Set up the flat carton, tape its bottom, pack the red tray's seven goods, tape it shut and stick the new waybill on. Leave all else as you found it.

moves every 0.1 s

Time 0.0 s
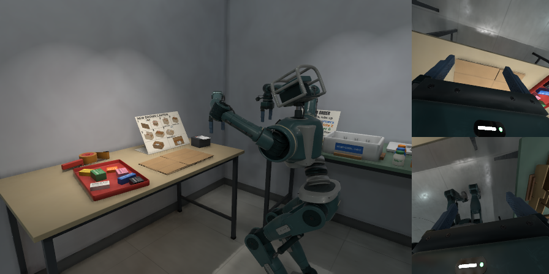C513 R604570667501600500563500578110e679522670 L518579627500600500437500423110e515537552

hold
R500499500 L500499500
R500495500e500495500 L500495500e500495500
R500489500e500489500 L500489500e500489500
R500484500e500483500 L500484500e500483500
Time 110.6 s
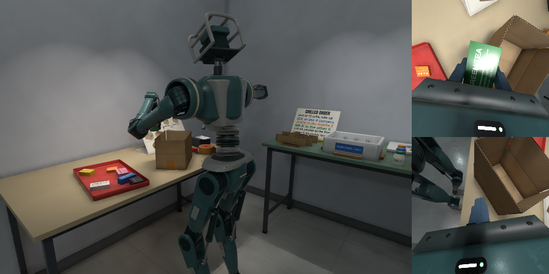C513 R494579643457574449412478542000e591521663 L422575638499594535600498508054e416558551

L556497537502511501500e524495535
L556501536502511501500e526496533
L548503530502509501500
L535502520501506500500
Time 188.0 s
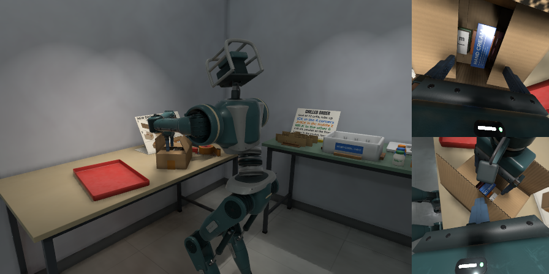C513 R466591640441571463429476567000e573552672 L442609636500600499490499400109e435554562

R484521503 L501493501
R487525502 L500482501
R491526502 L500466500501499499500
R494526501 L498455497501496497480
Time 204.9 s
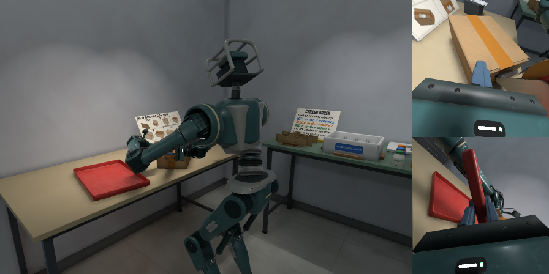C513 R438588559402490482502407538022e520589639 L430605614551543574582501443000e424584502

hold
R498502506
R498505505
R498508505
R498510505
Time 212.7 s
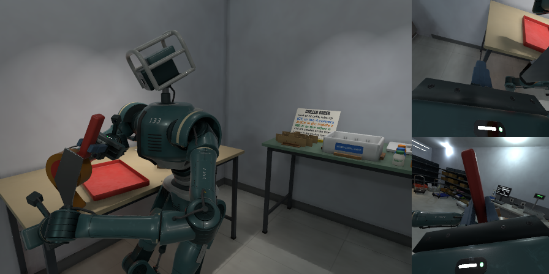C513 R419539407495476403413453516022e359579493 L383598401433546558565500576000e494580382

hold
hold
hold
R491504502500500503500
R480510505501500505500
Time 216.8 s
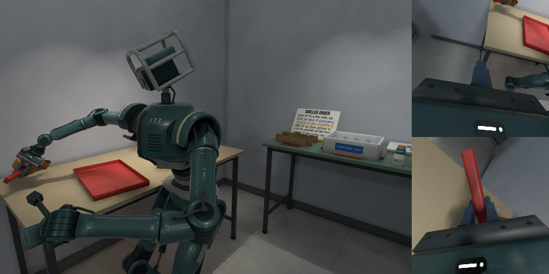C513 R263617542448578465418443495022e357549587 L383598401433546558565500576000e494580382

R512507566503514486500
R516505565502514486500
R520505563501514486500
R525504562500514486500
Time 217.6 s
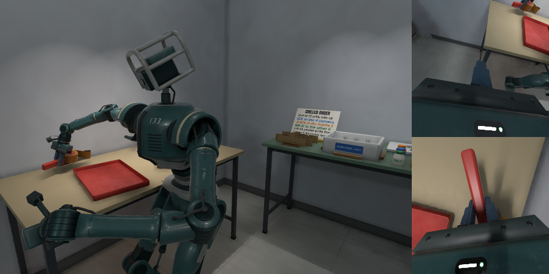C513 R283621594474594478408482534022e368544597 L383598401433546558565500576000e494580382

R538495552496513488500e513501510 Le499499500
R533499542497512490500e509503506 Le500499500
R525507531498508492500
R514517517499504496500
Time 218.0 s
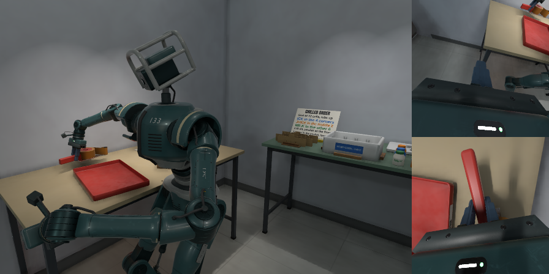C513 R297621612484596475413498550022e372545600 L383598401433546558565500576000e494580382

R505525507501502498500
R500524501
R499517500502500499523
R500509501
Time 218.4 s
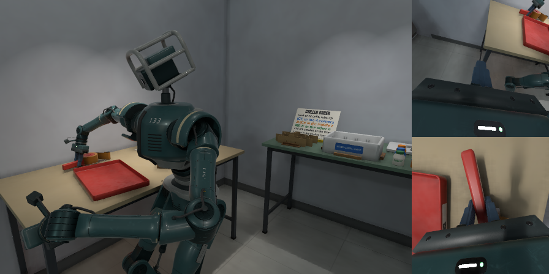C513 R298630614485596475414500551028e368547597 L383598401433546558565500576000e494580382

hold
hold
hold
hold
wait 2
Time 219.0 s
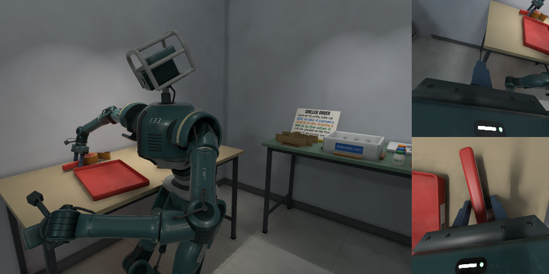C513 R298631614486596476414500551045e368548597 L383598401433546558565500576000e494580382

hold
hold
R500500501
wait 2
R502490502 L500490500
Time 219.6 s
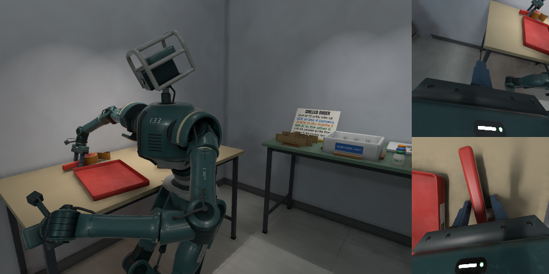C513 R298631614486596476414500551045e368548597 L383598401433546558565500576000e494580382

R502478505 L500481500
R497466508501499502500 L500476500
R487460507503499505490 L500478500
R467465501507499510500 L500486499
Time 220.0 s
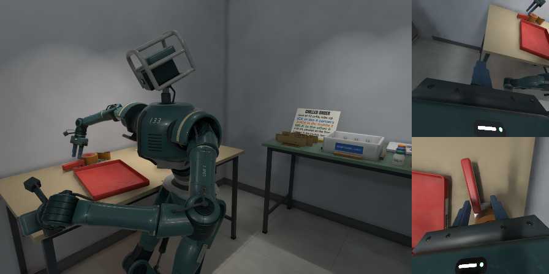C513 R295616617481596479414493550040e372545600 L383588401433546558565500576000e493577381

R449474494509498515500 L500495500
R439482486509498518500
R437485481509499519500
R439491473508499520500
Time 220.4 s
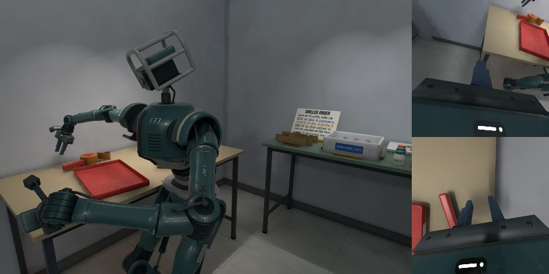C513 R269609611457590491418466545035e365546594 L383588401433546558565500576000e493576381

R443497465507498520500
R453503456505497518500
R464506448503495516500
R477504440502492514500
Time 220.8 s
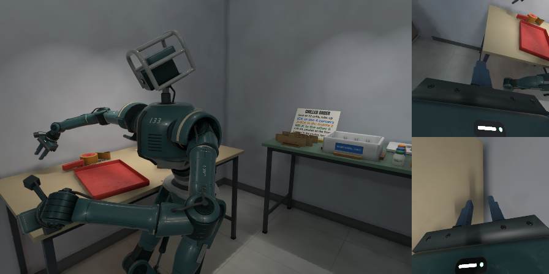C513 R251610592437578493426444538035e358548588 L383588401433546558565500576000e493576381

R487501436502489512500
R495495434502486512500
R501491433502485512500
R505487433501484513500
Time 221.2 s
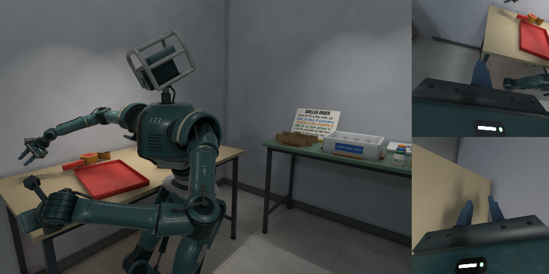C513 R249607563427566482432430521035e359548589 L383588401433546558565500576000e493576381

R506485433500483515500
R507483434498481518500
R508482437496480520500
R507487455496484514500
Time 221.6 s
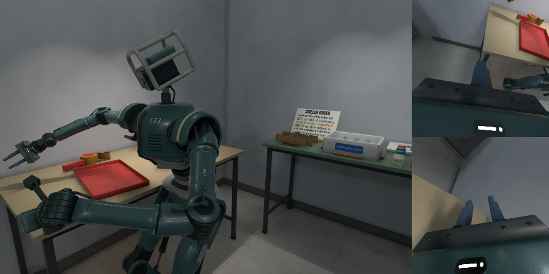C513 R252600537420545459448415507035e359548589 L383588401433546558565500576000e493576381

R505495476497491508500
R502497490498496505500
R501496492498496504500
R502497489498495504500
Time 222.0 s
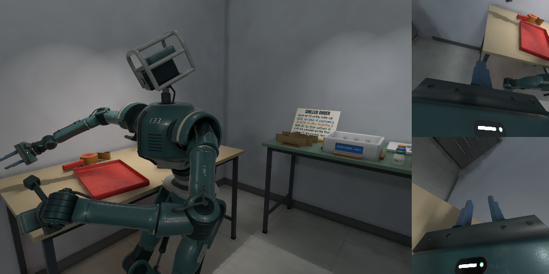C513 R253598531421537452455411506035e359548589 L383588401433546558565500576000e493576381

R503498488498494503500
R503498490498494503500
R502497491498495503500
R502497490499495504500
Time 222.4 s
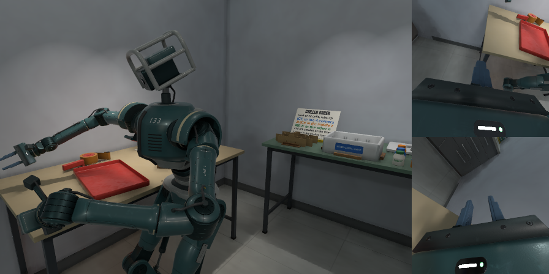C513 R254597527423532445458409506035e358549588 L383588401433546558565500576000e493576381

R503496490499496504500
R503496490498496504500
R503497490498495504500
R509496479496487508500e494501494
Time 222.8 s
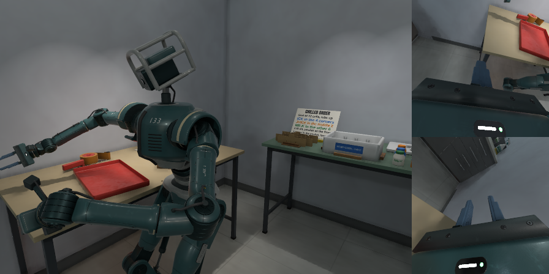C513 R255596522426525438464407505035e357549587 L383588401433546558565500576000e493576381

R520492463493476514500e489503487
R533490454491468517500e486505483
R544490453493464516500e487506482
R550485456495463515500e489503483
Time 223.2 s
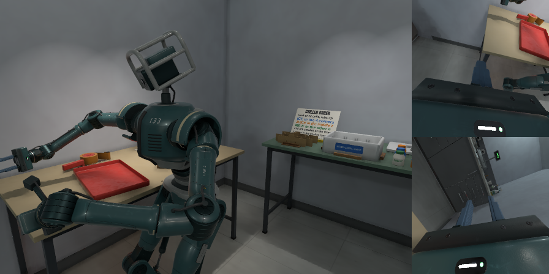C513 R270592503459503409485401503035e352551581 L383588401433546558565500576000e493576381

R553481459498464514500
R545482467500471511500
R532485477501480508500
R518490488501488505500
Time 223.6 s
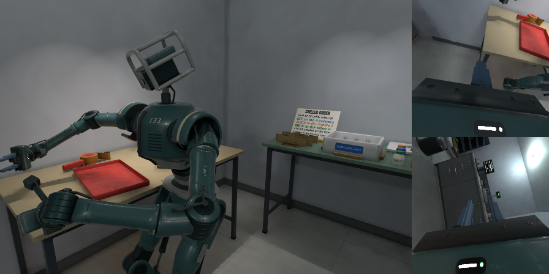C513 R287585491495500400499400500035e349551576 L383588401433546558565500576000e493576381

R508496496
R502499499500499501500
hold
hold
B497500496
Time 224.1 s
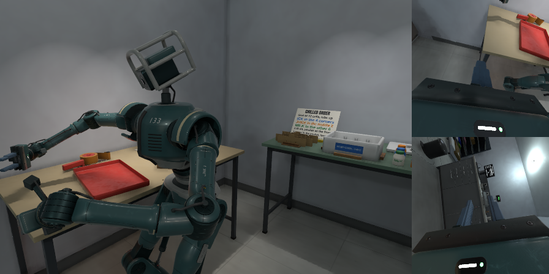C513 R288584490498500400500400500035e349550576 L383588401433546558565500576000e493576381

B491500487
B482499474
B473499461
R500500502 B464499450
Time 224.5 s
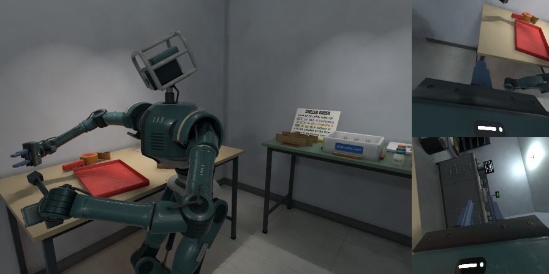C513 R292584507491500400500400500035e359550588 L380588412437546563571500571000e490576384

B458500441
B453500433
B449500426
B446500423
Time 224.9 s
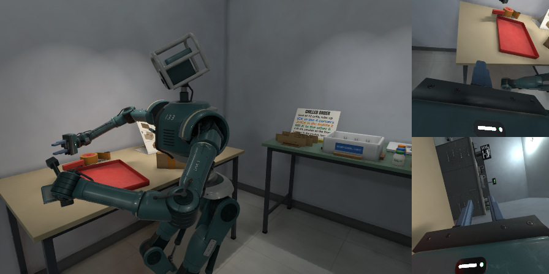C513 R311585554472500404500400500035e392551620 L379588443450546574583500556000e481576394

B446501423
B447501425
B450501428
B455500434
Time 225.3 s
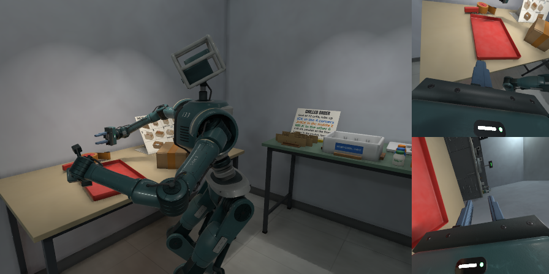C513 R344584601451500413500400500035e438551647 L385588477468546583593500536000e473576407

B461500443
B467499453
B475499465
B484499477
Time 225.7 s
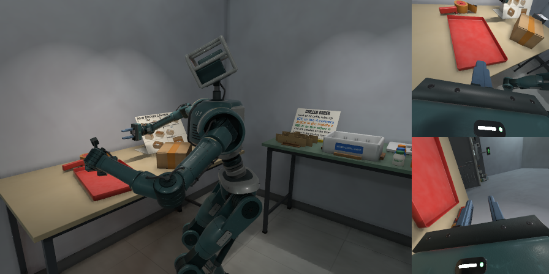C513 R370584627439500421500400500035e470551659 L394588499480546587598500522000e470576417

B493500489
B496497492
B492492485
B484486472
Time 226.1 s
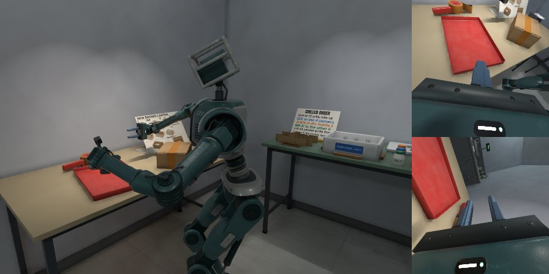C513 R376584634436500423500400500035e478551663 L395588505484546587598500519000e469576420

B477481459
B471477449
B466473440
B461470433
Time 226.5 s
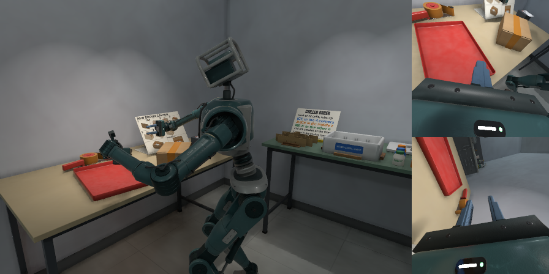C513 R403585664425500433500400500035e508551678 L403588534496546589600500504000e464576439

B458468428
B457467426
B457467426
B458468427
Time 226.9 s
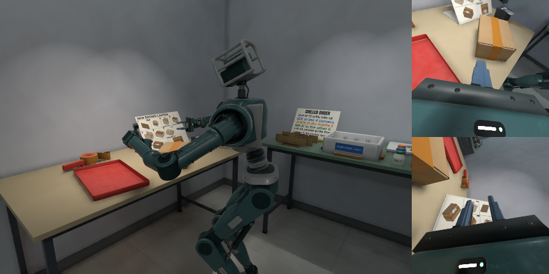C513 R452585702413500451500400500035e557551692 L424588574516546587598500482000e463576469

B460469431
B464472437
B469475445
B475480455
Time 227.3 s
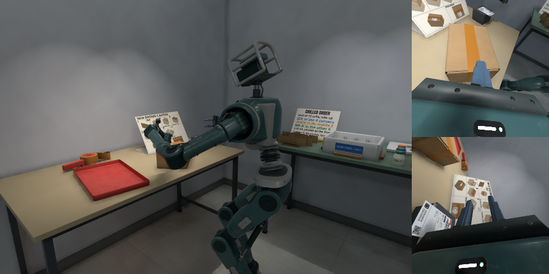C513 R501584725405500468500400500035e601551696 L449588605532546583593500464000e466576494

B481484465
B488490477
B495495490
hold
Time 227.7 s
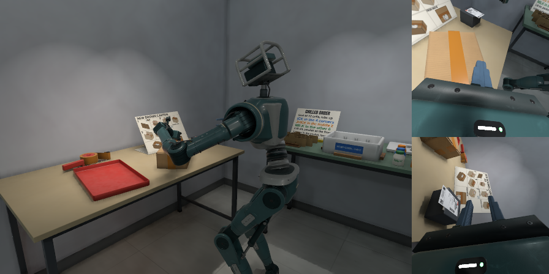C513 R520584731403500476500400500035e619551695 L459588616538546580590500457000e469576504

hold
hold
hold
hold
hold
